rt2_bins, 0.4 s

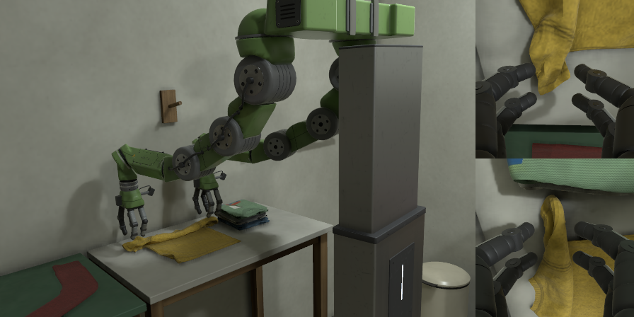R 605 -52 62, 0 0 -100, -99 11 0, 40, tips 19 -28 146, 18 28 146, -18 28 146, -18 -28 146. L 636 254 65, 0 -2 -100, -99 10 0, 40, tips 18 27 147, 18 -28 147, -18 -28 147, -18 28 147. Base. Camera -606 999 579, 69 -70 -20, -72 -70 -4

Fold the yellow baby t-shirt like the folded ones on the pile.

0 105 136 138 128 128 128 196 128 131 128 128 125 128 128 126 128 128 131 128 104 121 138 130 127 128 199 128 123 127 128 134 127 128 134 127 128 122 127 128 128 128
